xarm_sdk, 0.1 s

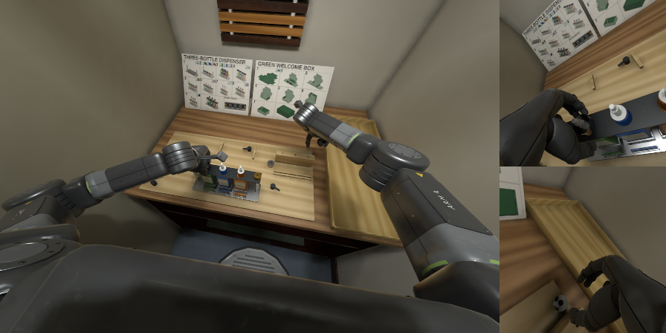R 627 -205 116, 2 -1 -100, 38 -93 2, 43, tips 15 18 124, 23 76 126, 7 76 126, -10 40 66, -21 39 59. L 399 233 160, 0 0 -100, -98 -21 0, 43, tips 15 -19 124, 24 -77 126, 6 -77 126, -10 -41 66, -22 -40 59. Base. Camera 65 15 689, 56 8 -82, 15 -99 0
right.set_servo_cartesian([626.6, -204.8, 115.7, 179.0, -1.1, 22.1])
right.set_gripper_position(381)
right.move_thumb(15.0, 17.8, 124.3)
right.move_index(23.5, 75.8, 125.8)
right.move_middle(6.5, 75.9, 125.5)
right.move_ring(-9.6, 40.4, 65.6)
right.move_little(-21.4, 38.7, 59.2)
left.set_servo_cartesian([398.9, 233.2, 159.9, -179.8, 0.1, -77.6])
left.set_gripper_position(378)
left.move_thumb(14.6, -19.4, 124.5)
left.move_index(23.8, -77.3, 125.7)
left.move_middle(5.5, -76.8, 126.1)
left.move_ring(-9.5, -40.5, 65.7)
left.move_little(-21.7, -39.6, 59.1)
base.move(0.0, 0.0, 0.0)

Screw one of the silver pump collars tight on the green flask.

right.set_servo_cartesian([627.3, -207.0, 114.9, 179.1, -1.2, 22.0])
right.set_gripper_position(382)
right.move_thumb(15.1, 17.6, 124.3)
right.move_ring(-9.6, 40.4, 65.7)
right.move_little(-20.8, 38.6, 59.0)
left.set_servo_cartesian([422.0, 223.3, 159.7, -180.0, -0.1, -78.0])
left.set_gripper_position(350)
left.move_thumb(15.0, -19.5, 124.5)
left.move_index(23.9, -73.6, 125.4)
left.move_middle(6.2, -73.9, 125.5)
left.move_ring(-9.6, -39.9, 64.9)
left.move_little(-21.6, -39.7, 58.7)
